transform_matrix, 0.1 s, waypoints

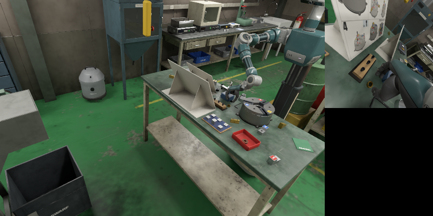R 538 -65 886, 0 -1 -100, 22 -98 0, 34, tips 15 22 124, 24 71 125, 6 71 125, -10 40 66, -21 39 60. Base. Camera 1586 724 1618, -42 -70 -58, -88 47 6
matrix: 0.976 0.218 -0.003 0.538 0.218 -0.976 -0.005 -0.065 -0.005 0.004 -1.000 0.886; gripper: 0.034; thumb: 0.015 0.022 0.124; index: 0.024 0.071 0.125; middle: 0.006 0.071 0.125; ring: -0.010 0.040 0.066; little: -0.021 0.039 0.060
base: 0.000 0.000 0.000

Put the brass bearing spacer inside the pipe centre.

matrix: 0.976 0.218 -0.003 0.539 0.218 -0.976 -0.005 -0.065 -0.004 0.004 -1.000 0.863; gripper: 0.035; middle: 0.006 0.072 0.125; little: -0.021 0.039 0.059
base: 0.000 0.001 0.000
